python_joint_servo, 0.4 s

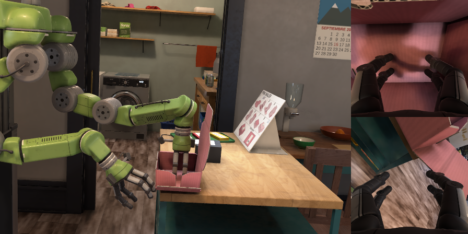R joints -12 -60 56 102 9 -65 62, 435 -155 844, 69 2 -72, 63 -50 59, 78, tips 18 -51 147, 18 44 147, -18 50 147, -18 -51 147. L joints -17 15 52 38 49 -133 -29, 572 44 868, 0 -1 -100, 8 100 -1, 67, tips 18 41 147, 18 -42 147, -18 -44 147, -18 44 146. Torso joints 683. Base. Camera 459 -1463 1364, 5 98 -18, 100 -4 6
right.servo_j([-0.212, -1.052, 0.985, 1.783, 0.150, -1.132, 1.075])
right.gripper.move(0.078)
right.move_thumb(0.018, -0.051, 0.147)
right.move_index(0.018, 0.044, 0.147)
right.move_middle(-0.018, 0.050, 0.147)
right.move_ring(-0.018, -0.051, 0.147)
left.servo_j([-0.295, 0.264, 0.907, 0.659, 0.860, -2.316, -0.504])
left.gripper.move(0.067)
left.move_thumb(0.018, 0.041, 0.147)
left.move_index(0.018, -0.042, 0.147)
left.move_middle(-0.018, -0.044, 0.147)
left.move_ring(-0.018, 0.044, 0.146)
torso.move(0.683)
base.move(0.000, 0.000, 0.000)

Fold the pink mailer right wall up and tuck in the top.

right.servo_j([-0.186, -1.085, 1.109, 1.833, 0.346, -1.291, 1.082])
right.gripper.move(0.093)
right.move_index(0.018, 0.060, 0.145)
left.servo_j([-0.295, 0.273, 0.869, 0.646, 0.846, -2.298, -0.520])
left.gripper.move(0.069)
left.move_index(0.018, -0.044, 0.148)
left.move_middle(-0.018, -0.046, 0.148)
left.move_ring(-0.018, 0.048, 0.148)
base.move(0.000, 0.000, 0.001)
